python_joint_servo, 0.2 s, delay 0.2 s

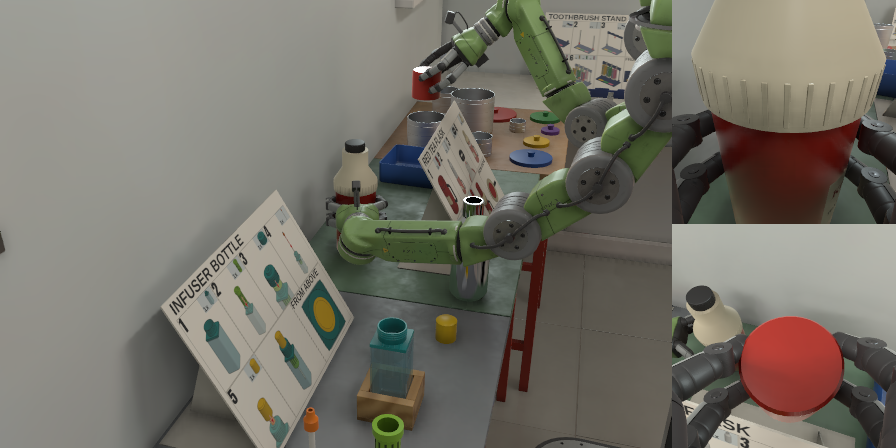R joints 24 -18 79 83 77 -125 109, 559 -263 362, 73 26 -63, 34 -94 0, 53, tips 19 -29 146, 18 39 146, -18 40 146, -18 -31 146. L joints -4 26 10 45 104 -75 15, 668 -63 109, 36 -91 -18, -93 -37 0, 84, tips 19 51 146, 18 -49 146, -18 -49 146, -18 50 146. Torso joints 722. Base. Camera 158 1351 815, 33 -83 -45, -93 -36 -2
right.servo_j([0.418, -0.313, 1.375, 1.448, 1.344, -2.184, 1.906])
right.gripper.move(0.053)
right.move_thumb(0.019, -0.029, 0.146)
right.move_index(0.018, 0.039, 0.146)
right.move_middle(-0.018, 0.040, 0.146)
right.move_ring(-0.018, -0.031, 0.146)
left.servo_j([-0.063, 0.447, 0.180, 0.777, 1.820, -1.308, 0.263])
left.gripper.move(0.084)
left.move_thumb(0.019, 0.051, 0.146)
left.move_index(0.018, -0.049, 0.146)
left.move_middle(-0.018, -0.049, 0.146)
left.move_ring(-0.018, 0.050, 0.146)
torso.move(0.722)
base.move(0.000, 0.000, 0.000)

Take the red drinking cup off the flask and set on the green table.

right.servo_j([0.698, -0.378, 1.396, 1.454, 1.530, -2.277, 1.844])
right.gripper.move(0.038)
right.move_thumb(0.018, 0.008, 0.129)
right.move_index(0.018, -0.015, 0.121)
right.move_middle(-0.018, -0.016, 0.121)
right.move_ring(-0.018, 0.020, 0.118)
left.servo_j([-0.063, 0.451, 0.174, 0.771, 1.827, -1.307, 0.253])
left.gripper.move(0.069)
left.move_thumb(0.018, 0.008, 0.138)
left.move_index(0.018, 0.010, 0.126)
left.move_middle(-0.018, 0.011, 0.126)
left.move_ring(-0.018, -0.011, 0.126)
torso.move(0.723)
